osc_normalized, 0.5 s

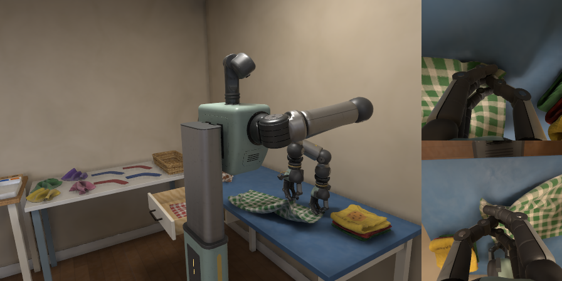R 326 -93 1002, -5 0 -100, 0 100 0, 0, tips 0 0 141, 23 -5 141, 0 15 149, -23 -6 142. L 543 -75 858, 0 6 -100, 10 -99 -6, 0, tips 0 -2 139, 23 1 142, 0 -11 146, -23 0 142. Base. Camera -627 -962 1559, 50 84 -21, 86 -52 -5

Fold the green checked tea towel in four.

[0.000, 0.000, 0.000, 0.000, 0.000, 0.000, 1.00, 0.000, 0.000, 0.000, 0.000, 0.000, 0.000, 0.000, 0.000, 0.000, 0.000, 0.000, 0.000, -0.002, -0.007, 0.038, 0.000, 0.000, 0.000, 0.90, 0.000, 0.136, 0.067, 0.000, -0.079, 0.033, 0.000, -0.083, 0.036, 0.000, -0.077, 0.031, 0.000, 0.000, 0.000]
